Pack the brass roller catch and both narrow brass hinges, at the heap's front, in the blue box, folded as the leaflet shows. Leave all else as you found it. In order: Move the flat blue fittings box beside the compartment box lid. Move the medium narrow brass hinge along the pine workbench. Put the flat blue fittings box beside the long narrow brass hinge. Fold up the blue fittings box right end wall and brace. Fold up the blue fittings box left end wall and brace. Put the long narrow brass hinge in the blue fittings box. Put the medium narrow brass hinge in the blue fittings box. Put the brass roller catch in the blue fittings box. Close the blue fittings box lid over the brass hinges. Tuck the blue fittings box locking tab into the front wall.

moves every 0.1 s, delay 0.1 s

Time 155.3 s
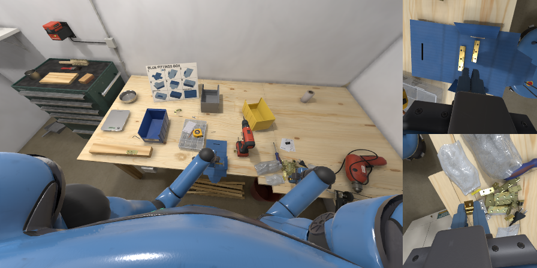C557 R626699302504598517524482595015e562654243 L519704332525592530487534407006e452654254

R446499510495497503500 L479496498516501493500
R446499509495497503500 L478496497516502493500
R445500509496497503500 L478496497515502494500
R444500510496498503500 L481496498513502495500
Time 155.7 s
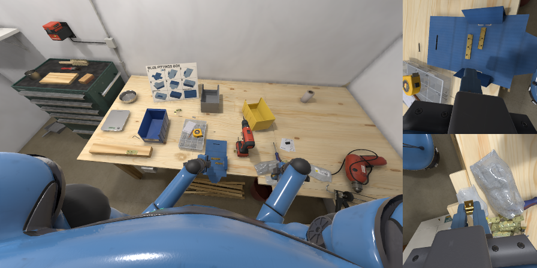C557 R602699306500600509521491597015e554654238 L509702331535580549490556418000e439654239

R445500511496498502500 L486497499510501496500
R446501512496498502500 L492499499506500497500
R447502513497498502500
R447503514498498501500
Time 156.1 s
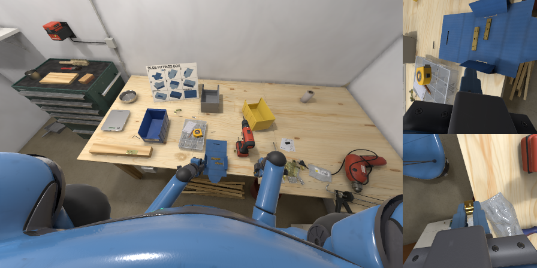C557 R578699311498600503518497598015e553654235 L502701330541569560492568427000e434651229

R447503516499498501500
R447503517499498501500
R448504517499498500500 L500499500
R449505518500498499500
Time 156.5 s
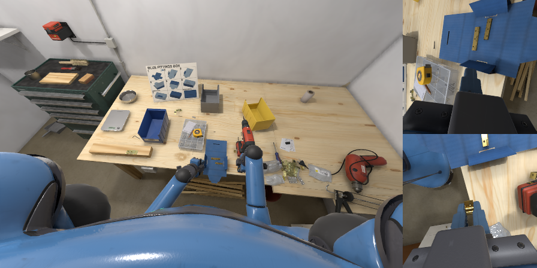C557 R555700317498600500515500599015e554654238 L502701330541569560492568427000e434651229

R450505519500498499500
R457504516500498500500
R466503513
R480501507
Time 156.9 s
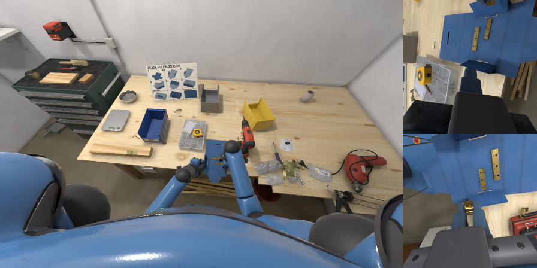C557 R534702324500600500512500599015e552654247 L502701330541569560492568427000e434651229

hold
R500500500500500500500
hold
R500502500
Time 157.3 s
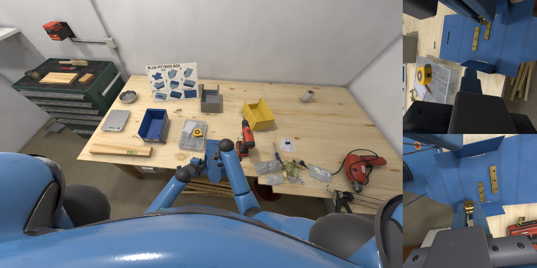C557 R529702326500600500511500599015e551654250 L502701330541569560492568427000e434651229

R500513501
R500525501
R500529500
R500528499
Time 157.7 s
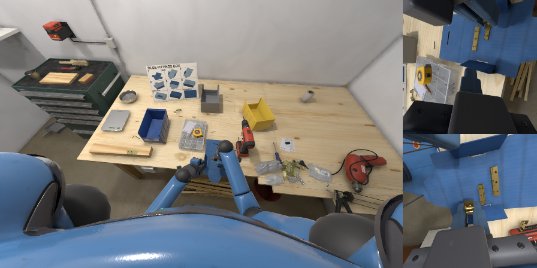C557 R529708326500600499511501599015e551654250 L502701330541569560492568427000e434651229

R500521499501499500500
R500514500501499500514
R500507500500500500510
hold
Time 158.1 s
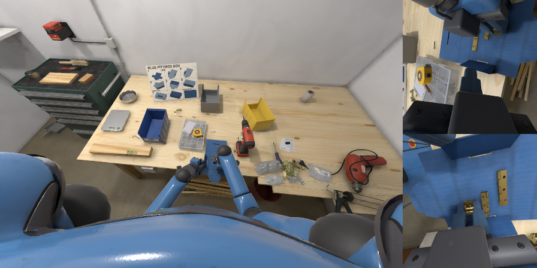C557 R529718326500600500511500599015e551654250 L502701330541569560492568427000e434651229

hold
hold
hold
hold
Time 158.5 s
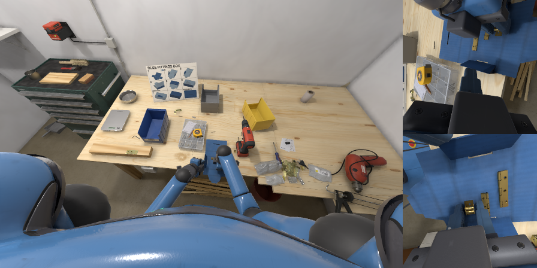C557 R529719326500600500511500599025e551654250 L502701330541569560492568427000e434651229

hold
R500487500
R501473501500500500540
R501468504500500500540
R502470511500500500540
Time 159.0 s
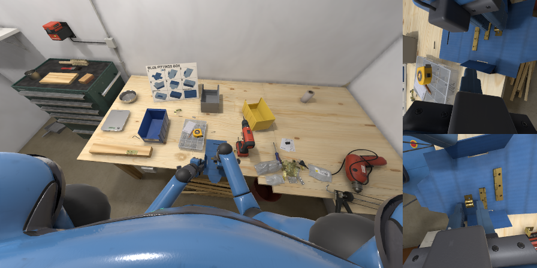C557 R529711327500600500511500599025e551654249 L502701330541569560492568427000e434651229

R505478527500500500540
R507488543 L502501500
R507495550498500500500 L510503501
R506499552497500500500 L519506502
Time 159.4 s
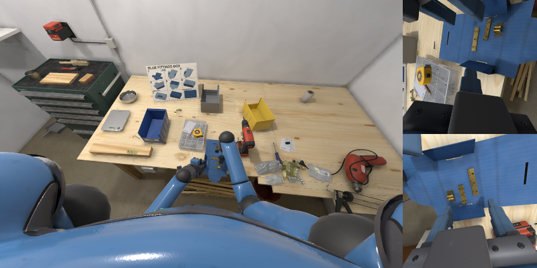C557 R531703341500600500511500599067e549652261 L503701330541569560492568427000e434651230

R506502551496500500500 L528507502
R506504548494500501500 L533508500
R505504541494500501500 L530508500
R504503532496500500500 L523507501
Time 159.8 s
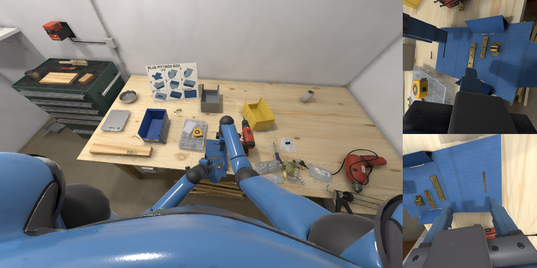C557 R534704362499600491511509599070e547641285 L516705331541569560492568427000e436653237

R502502518498500500500 L512503500
R500500506 L503500499
hold
L500499499
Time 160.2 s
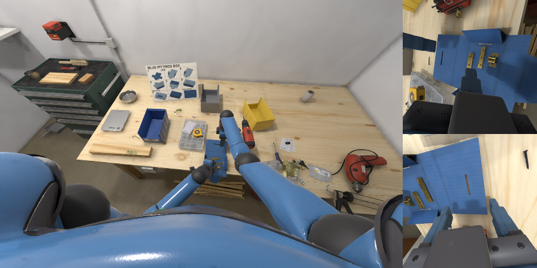C557 R534705369499599488511512599070e546631298 L520706331541569560492568427000e439654241

hold
hold
R501508500 L500509501
R501515500 L500517500
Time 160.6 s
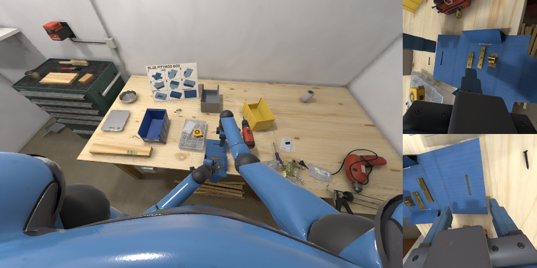C557 R534705369499599488511512599070e546631298 L520706331541569560492568427000e439654241

R500517500 L500519500
R500516500 L500517500
R500516500 L500514500
R500515500 L500510499
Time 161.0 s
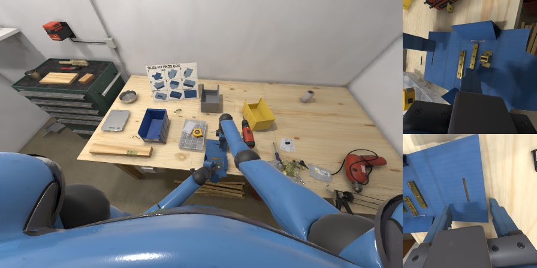C557 R535713369499599488511512599070e546629301 L520715331541569560492568427000e440654242

R500509500 L500508499
R500503499 L501507500
R500499497 L500506499
R500500494
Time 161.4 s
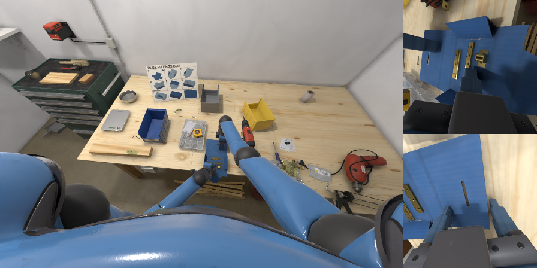C557 R535717369499599488511512599070e546627303 L521717331541568561493569428000e441654243

R500501493
R499501493
R499502493
R499502494
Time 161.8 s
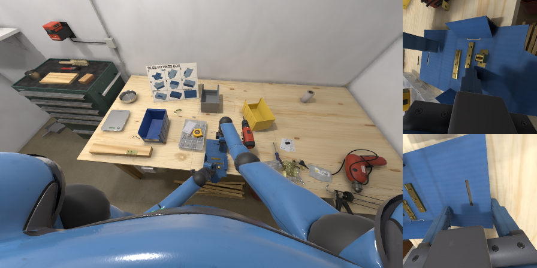C557 R535716367499599490511510599073e546631299 L521717331541568561493569428000e441654243

R499502494498499500500
hold
R499501495
R499496493
R498490491
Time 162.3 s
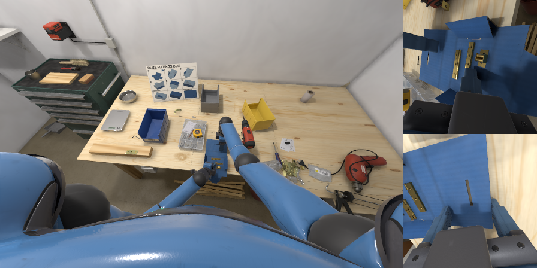C557 R535716367499599490511510599072e546631298 L521717331541568561493569428000e441654243

R498487490
R498487488
R498487486499499501500
R498488484
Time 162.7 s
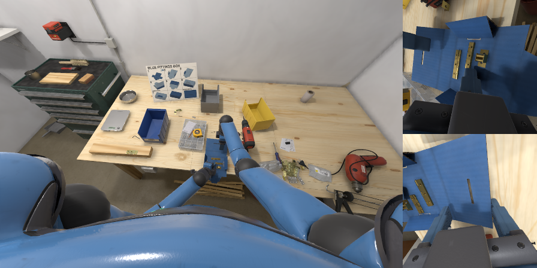C557 R534709365499600490511510599073e546635293 L521717331541568561493569428000e441654243

R498490482499500500500
R498489483501500499500
R498488481502499500500
R498488479502499500500
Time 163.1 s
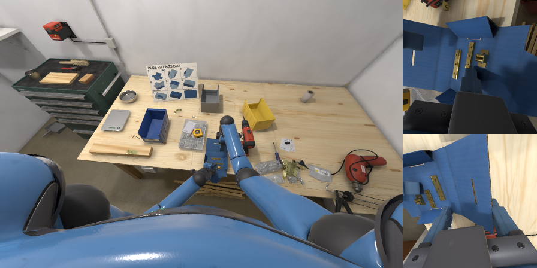C557 R534703359499600493511507599071e547641285 L521717331541568561493569428000e441654243

R498488477501500500500
R498488475500500500500
R498489473500500499500
R498490471500500500500
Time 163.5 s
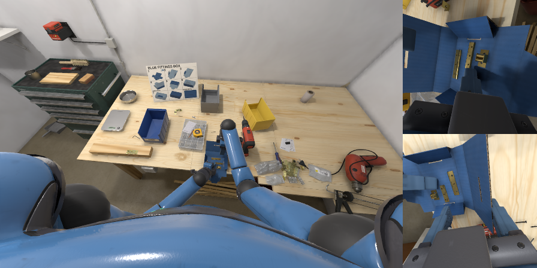C557 R533697350499600497510503599071e548647274 L521717331541568561493569428000e441654243

R497493470500500502500
R496496471500500504500
R494500472502500510500
R494504473504500515500
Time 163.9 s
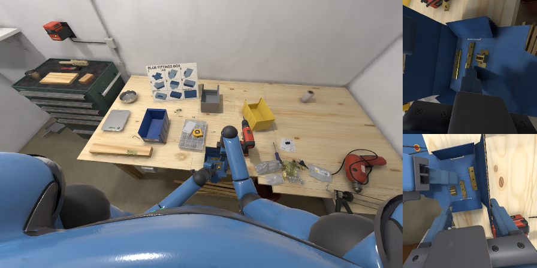C557 R531694337497600498511502599070e550651262 L521717331541568561493569428000e441654243

R497508473503500516500
R500511474501500515500
R502515478501500512500
R502515484501500509500
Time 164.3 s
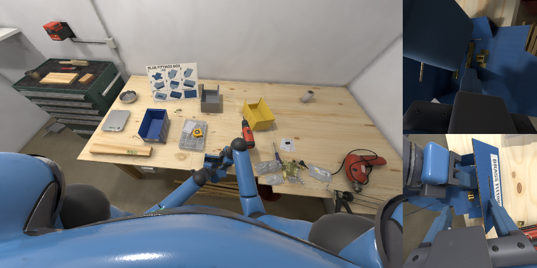C557 R530696325474597503510500599071e554654245 L521717331541568561493569428000e441654243

R501510491500500505500
hold
hold
hold
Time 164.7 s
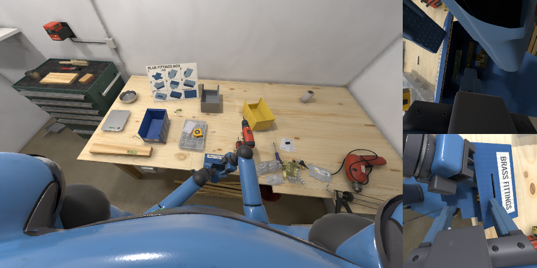C557 R530701320466594504510499599070e555654239 L521717331541568561493569428000e441654243

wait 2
R501501502
hold
R500501501
hold
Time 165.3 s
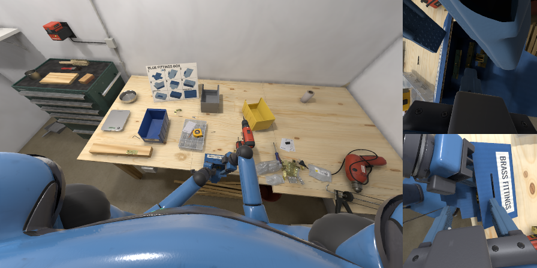C557 R530701320466594504510500599070e555654239 L521717331541568561493569428000e441654243

hold
L499495499
L497485496
L492476488
L486472479
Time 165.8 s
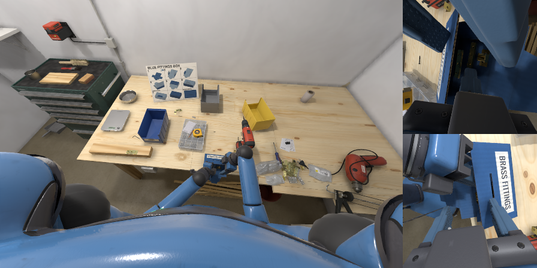C557 R530701320466594504510500599070e554654238 L520714330541568560492568427000e440654241

L482468480
L481466488499499500500
L485473501494500500500
R500501500 L492482511488501499500
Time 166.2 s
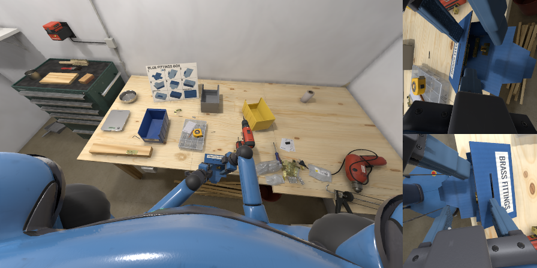C557 R530701320466594504510500599070e555654239 L513700323541569560493568427000e431652234

R500506498 L500492516485501499500
R499511496 L504501516483501499500
R499512496500501500500 L505504515482502499500
R499511497 L505504514483502499500
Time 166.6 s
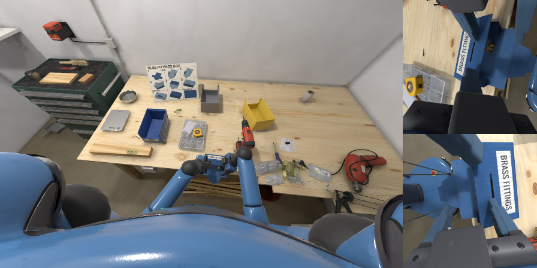C557 R530703319466594504510500599070e554654237 L511696328543580543493551414000e440654238

R499511497 L505504514483501499500
R499510497 L505504515483501499500
R500506498 L505503515483502498500
L505504515483502498500
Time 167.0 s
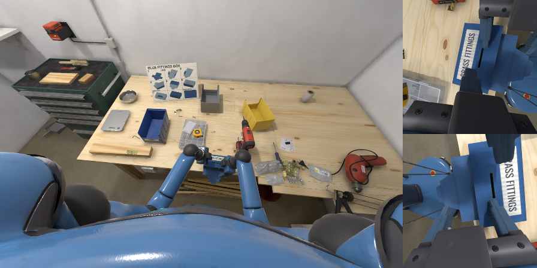C557 R529708318466594504511499599070e555654236 L514698335545587520491526404000e450654253

L505508515483501499500
L504513512485501500500
L502517507492501500500
L501519502498500500500
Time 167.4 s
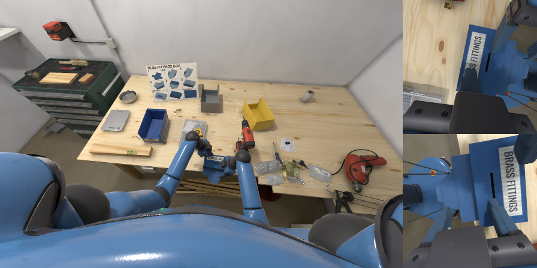C557 R530708318466594504511500599070e555654235 L516702341547588496489502401000e456651270

L500516499
L500511499
L500506500
hold
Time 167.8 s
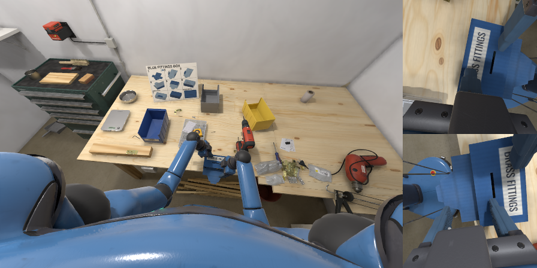C557 R530708318466594504511500599070e555654236 L516708342548588495489500401000e457651272

hold
hold
hold
R500500501
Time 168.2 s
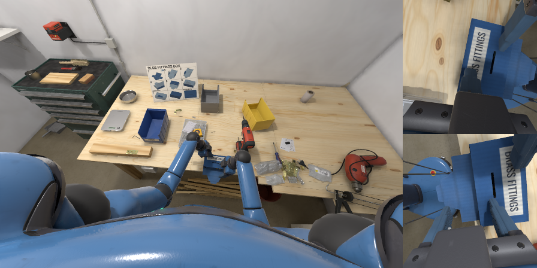C557 R530708318466594504511500599070e555654236 L516708342548588495489500401000e457651272

hold
R500500501
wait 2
R499491500500500499460
R498485498502500498460
R496493492506501495460
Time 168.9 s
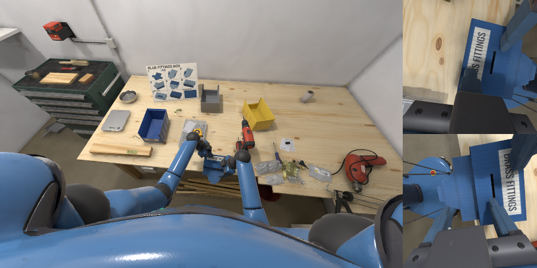C557 R529706318467594505511499599070e555654236 L516708342548588495489500401000e457651272

R493503487509502492500
R491507485511502491500
R491508484512502491471
R492509484512502491500
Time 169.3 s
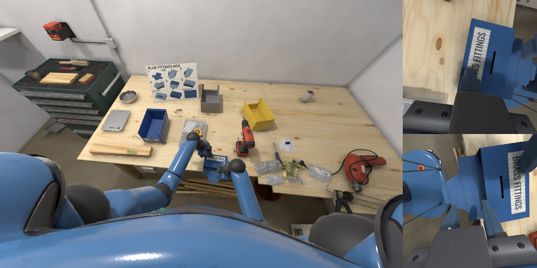C557 R526707312479596519513483598035e558653225 L516708342548588495489501401000e457651272

R492510484512502491500
R491509484512502491500
R491508485512501491500
R492506488510501493500
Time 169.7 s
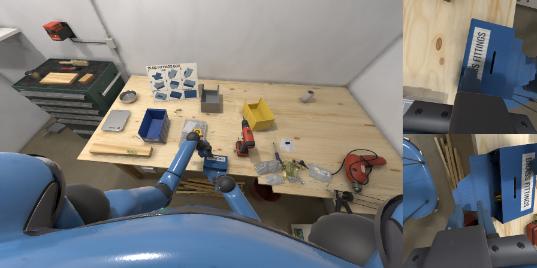C557 R522711305494592537512463592028e568651216 L516708342548588495489501401000e457651272

R494504491508501495500
R497502496
R499502499501500499500
R500501500
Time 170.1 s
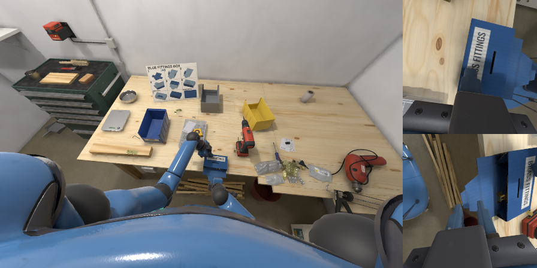C557 R520712301500588547510454588028e575649217 L516708342548588495489501401000e457651272

hold
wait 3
R501501500
hold
hold
